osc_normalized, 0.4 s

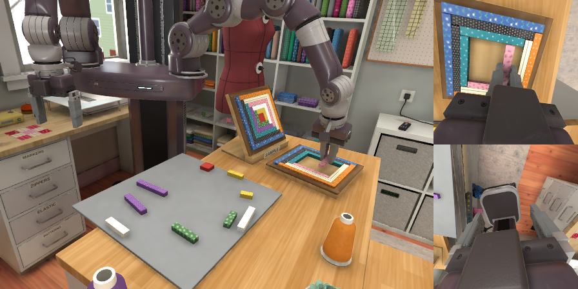R 332 -104 861, 0 0 -100, 0 -100 0, 94. L 169 653 768, -23 16 -96, 56 83 0, 15. Base. Camera 967 407 1130, -90 -11 -41, -15 99 5

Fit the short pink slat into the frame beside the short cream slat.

[0.000, 0.000, 0.000, 0.000, 0.000, 0.000, -1.00, -0.003, 0.013, -0.014, 0.001, -0.001, 0.007, 1.00, 0.000, 0.000, 0.000]
